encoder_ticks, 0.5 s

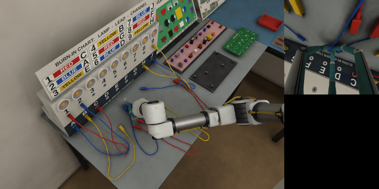R joints 25 26 -52 98 -6 -82 -14, 650 -200 19, 62 -27 -74, 41 91 0, 6, tips 0 -14 199, 5 6 197, -4 6 197. Torso joints 452. Base. Camera 266 264 957, 32 -48 -82, -82 -57 1
2333,2341,1456,3167,1982,1114,1885,6,0,-14,199,5,6,197,-4,6,197,452,0,0,2048

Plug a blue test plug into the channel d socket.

2424,2343,1451,3177,2140,1148,1703,9,0,9,190,-2,-11,191,5,-11,190,452,0,0,2048
